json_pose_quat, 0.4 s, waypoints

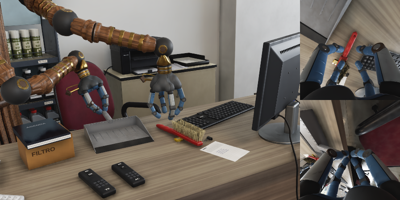R 478 167 56, 47 -9 -88, 6 100 -7, 14, tips 0 -17 179, 16 0 179, 0 16 179, -16 0 179. L 837 97 88, 1 6 -100, -58 82 4, 60, tips 0 40 179, 40 0 179, 0 -39 179, -39 0 179. Camera 1227 -1136 523, -34 90 -28, 94 34 -5
{"right": {"position": [0.478, 0.167, 0.056], "rotation": [0.242, 0.018, 0.969, -0.041], "gripper": 0.014, "thumb": [0.000, -0.017, 0.179], "index": [0.016, 0.000, 0.179], "middle": [0.000, 0.016, 0.179], "ring": [-0.016, 0.000, 0.179]}, "left": {"position": [0.837, 0.097, 0.088], "rotation": [0.015, -0.302, 0.953, 0.027], "gripper": 0.060, "thumb": [0.000, 0.040, 0.179], "index": [0.040, 0.000, 0.179], "middle": [0.000, -0.039, 0.179], "ring": [-0.039, 0.000, 0.179]}}

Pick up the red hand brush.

{"right": {"index": [0.017, 0.000, 0.179], "middle": [0.000, 0.017, 0.179]}, "left": {"position": [0.833, 0.091, 0.066], "rotation": [0.025, -0.106, 0.994, 0.032], "thumb": [0.000, 0.040, 0.178], "index": [0.039, 0.000, 0.179], "middle": [0.000, -0.040, 0.179], "ring": [-0.040, 0.000, 0.179]}}
